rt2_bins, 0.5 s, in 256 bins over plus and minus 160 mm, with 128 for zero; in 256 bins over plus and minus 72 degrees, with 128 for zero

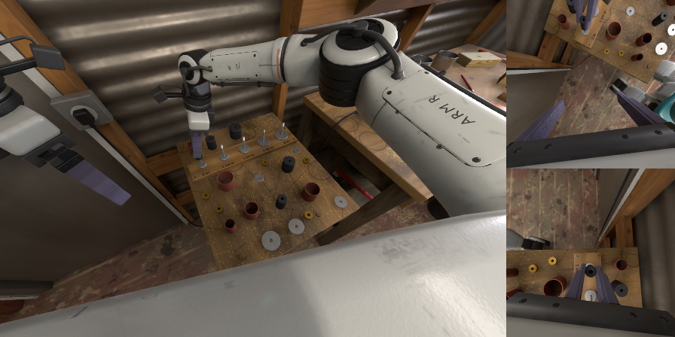R 541 92 854, -2 27 -96, 100 9 0, 24. L 370 250 989, 0 0 -100, -64 -77 0, 128. Base. Head -12 55. Camera 141 -15 1276, 56 -12 -82, -21 -98 0

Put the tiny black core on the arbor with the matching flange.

0 129 128 101 128 128 128 229 128 128 128 128 128 128 0 128 128 128 128 128
